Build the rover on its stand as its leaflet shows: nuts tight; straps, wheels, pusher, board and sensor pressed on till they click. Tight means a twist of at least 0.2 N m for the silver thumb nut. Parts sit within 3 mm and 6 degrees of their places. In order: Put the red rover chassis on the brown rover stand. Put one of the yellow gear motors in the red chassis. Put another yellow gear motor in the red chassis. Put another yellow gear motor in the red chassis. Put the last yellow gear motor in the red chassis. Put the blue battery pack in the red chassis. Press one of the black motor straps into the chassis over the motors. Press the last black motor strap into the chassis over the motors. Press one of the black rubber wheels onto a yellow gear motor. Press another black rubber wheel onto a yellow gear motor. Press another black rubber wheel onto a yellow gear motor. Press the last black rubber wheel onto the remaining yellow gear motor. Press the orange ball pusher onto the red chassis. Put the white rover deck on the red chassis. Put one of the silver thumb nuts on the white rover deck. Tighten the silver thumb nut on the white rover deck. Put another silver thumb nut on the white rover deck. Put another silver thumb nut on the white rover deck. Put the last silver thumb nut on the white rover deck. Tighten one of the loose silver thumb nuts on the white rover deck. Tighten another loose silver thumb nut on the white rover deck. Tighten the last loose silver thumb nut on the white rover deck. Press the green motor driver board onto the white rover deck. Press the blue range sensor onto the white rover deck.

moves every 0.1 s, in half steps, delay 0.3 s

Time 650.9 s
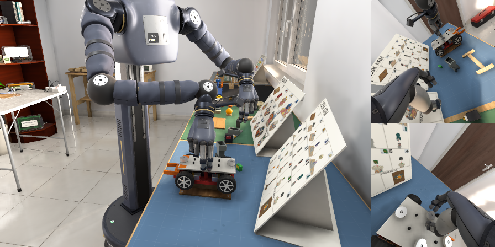C519 R513590419500600500505500400034t514523624i524572625m506573625r490541559l479540554e429535434 L556580498500600500507500600037t514480625i523427625m507427625r490460566l479461559e556539601

R498498499501400498500r500501503l501500504
R498498496501408498500r500500502e464444471
R499498497501416498500e487436468
R500498496503424499500
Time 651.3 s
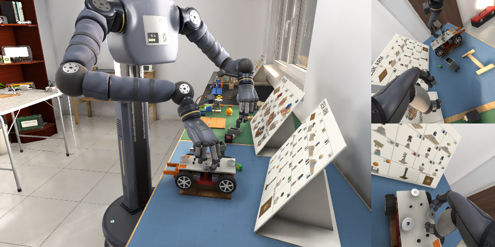C519 R513590420499600500573501432037t515521624i524573625m506573625r490541563l479539558e415525426 L556580498500600500507500600037t514480625i523427625m507427625r490460566l479461559e556540601

R500498496503434499500r500499501
R500498496501442498500
R500498496501444498500
R502498497501440498500
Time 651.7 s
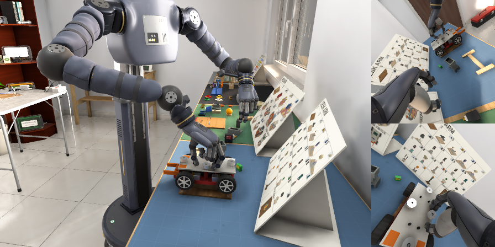C519 R513590419499600500599501487037t515521624i524573625m506573625r490541565l479539560e414514421 L556580498500600500507500600037t514480625i523427625m507427625r490460566l479461559e556540601

R504498498501434498500
R503500499500432500500e536536515
R502500501500422500500
R500500500500408500500
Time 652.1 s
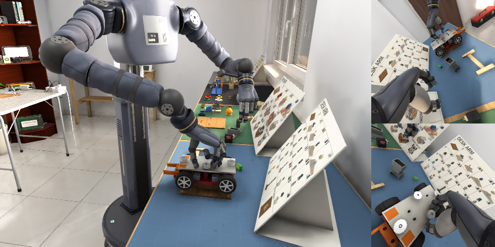C519 R513590419499600500597501525037t515521624i524573625m506573625r490541566l479539560e417512420 L556580498500600500507500600037t514480625i523427625m507427625r490460566l479461559e556540601

R501498498500398500500
R503500499500396500500
R504500500499398502500
R503498499499400502500e631476547
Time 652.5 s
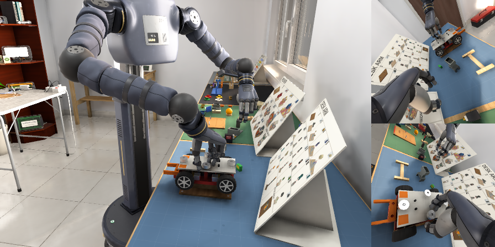C519 R513590419500600500566500575037t515521624i524573625m506573625r490541566l479539560e429518423 L556580498500600500507500600037t514480625i523427625m507427625r490460566l479461559e556539601

R501498498499424502500
R501500498496456502500
R497504498496480502500
hold
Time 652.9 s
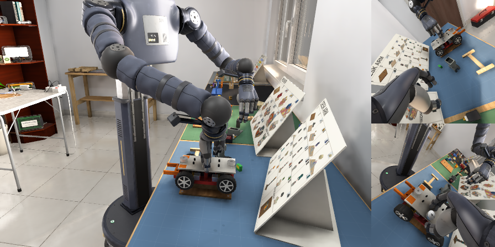C519 R514590419501600501495499600037t515521624i524573625m506573625r490541566l479539560e455516431 L556580498500600500507500600037t514480625i523427625m507427625r490460566l479461559e556539601

R499500497
hold
hold
hold
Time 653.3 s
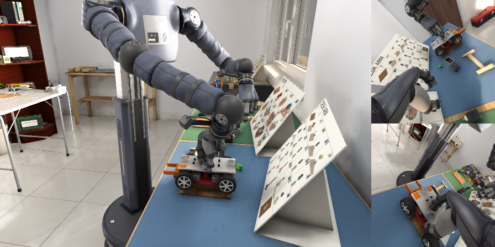C519 R513590419500600500475500597037t515521624i524573625m506573625r490541566l479539560e463515435 L556580498500600500507500600037t514480625i523427625m507427625r490460566l479461559e556539601

hold
hold
Rt500506500i500493500m500493500
Rt500511500i500489500m500488500
R500500500500502500500t500508500i500495500m500492500
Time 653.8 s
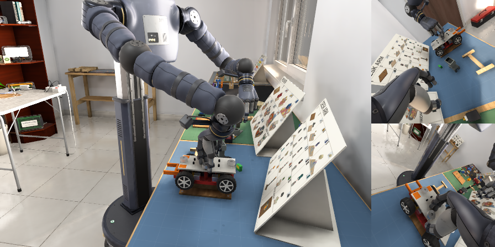C519 R514590418500600500475500597037t515521624i524573625m506573625r490541566l479539560e463515435 L556580498500600500507500600037t514480625i523427625m507427625r490460566l479461559e556539601

Rt500508499i499496499m500496499l500500499
R498500499500506500500t501515495i498492497m499493496r500500497l500500497
R498500499500514500500t503524491i498487496m499488494
R498500499500532500500t503524490r500500497l501500497
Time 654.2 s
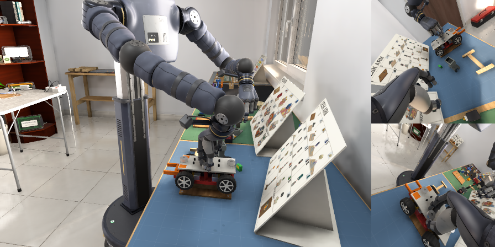C519 R514590419500600500476500597021t515529624i524566626m506565626r490541566l479539560e463515435 L556580498500600500507500600037t514480625i523427625m507427625r490460566l479461559e556539601

R498498499500550500500t503525490i498485495m500486494r500500497l501501498e440504468
R497498501501572498500l501501498
R497500501501590498500t502523491r500500497l500500498
R497500501501598498500t502523491i498487496m499488495r500500497l500500498e381508465
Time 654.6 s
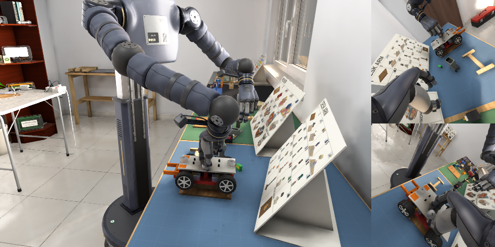C519 R513590418500600499499501600016t515533623i524564625m506564625r490540562l479539556e455516430 L556580498500600500507500600037t514480625i523427625m507427625r490460566l479461559e556539601

R497500501500600500500t502521492i498488496m499489496l500500498
R497500501500598500500t502520493r499501497l500501498
R497500501499592497500t502518494i498489497m500490497l500501498
R498500499499580497500t502517494e439478488
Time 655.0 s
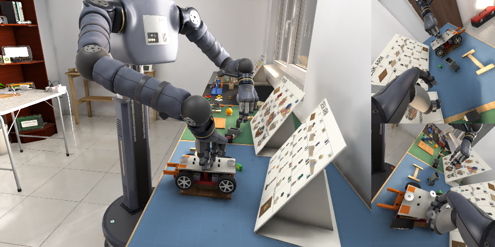C519 R513590419499600500564501577016t515532623i524564625m506563625r491540559l479540553e431517423 L556580498500600500507500600037t514480625i523427625m507427625r490460566l479461559e556539601

R500500500501568498500i498490497m500491496r500501499l500501499
R499500502500560500500t502516495m500491496r500502499e472488497
R499500502500558500500t501515495i499491497m500492497
R499500502500558500500
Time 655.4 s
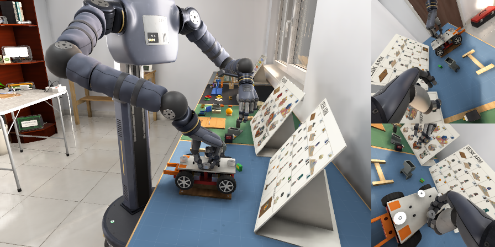C519 R513590419500600500597500526017t515532623i524564625m506563625r490541556l478541551e418514421 L556580498500600500507500600037t514480625i523427625m507427625r490460566l479461559e556539601

R499500502500558500500
R499500502500562500500
R501500503500572500500
R502500501500584500500
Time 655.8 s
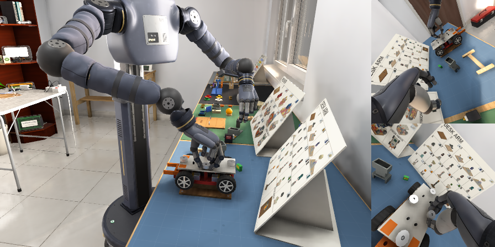C519 R513590419500600500599500489017t515532623i524563625m506564625r490543556l478542551e414514421 L556580498500600500507500600037t514480625i523427625m507427625r490460566l479461559e556539601

R502500501498594499500
R502500501497598501500
R504500500499600502500t502517494e570548531
R504500500499602502500
